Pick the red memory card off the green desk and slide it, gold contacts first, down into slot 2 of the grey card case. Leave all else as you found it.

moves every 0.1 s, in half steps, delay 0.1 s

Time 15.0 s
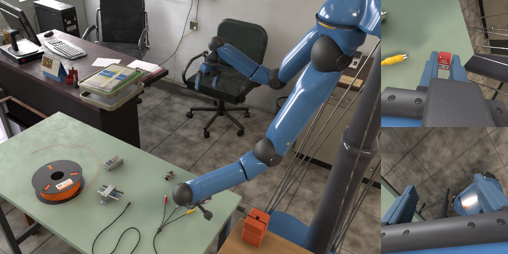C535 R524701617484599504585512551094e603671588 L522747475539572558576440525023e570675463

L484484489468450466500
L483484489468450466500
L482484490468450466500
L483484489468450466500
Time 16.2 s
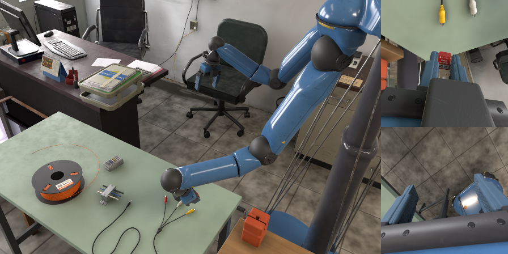C535 R524701617484599504585512551094e603671588 L510737468535582545450476583023e565673462

L490498493478460481500
L493504496485470487500
L495508496490480493500
L499506498495488496500
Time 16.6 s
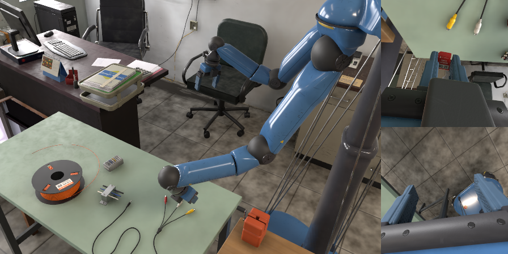C535 R524701617484599504585512551094e603671588 L508737467534585541425498566023e564672462

L500502500
hold
hold
hold
B503495500
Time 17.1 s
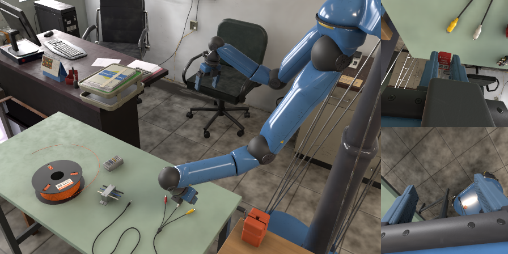C535 R524701617484599504585512551094e603671588 L508738466533585541421501562023e564672462

B509486500
L499498504498500499500 B516476500
B522468500
B526461500
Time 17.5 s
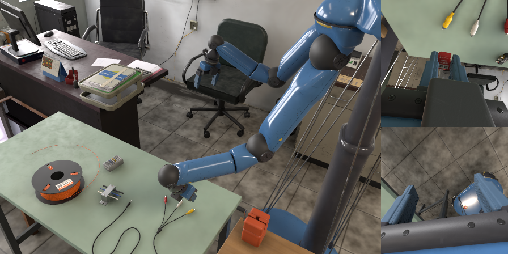C535 R523700622484599505585511551094e602671595 L506738472533585541421500562023e563672469

L498500508 B529456500
B530454500
B530454500
B529456500
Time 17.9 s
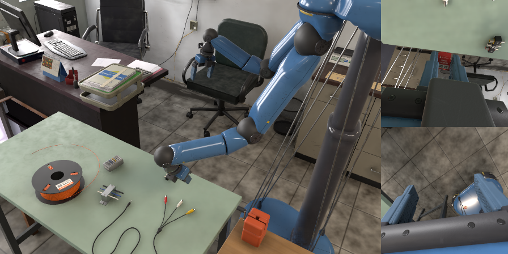C535 R518701647484599504585512551094e597671617 L501738496533585540421501562023e558672491

B526460500
B522466500
B518474499
B512483499
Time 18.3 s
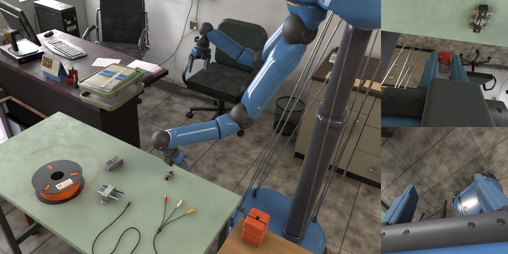C535 R514701668484599504585512551094e593671638 L497738517533585540421502562023e554672512

B505492500
B502499501
B504502500
B507503500
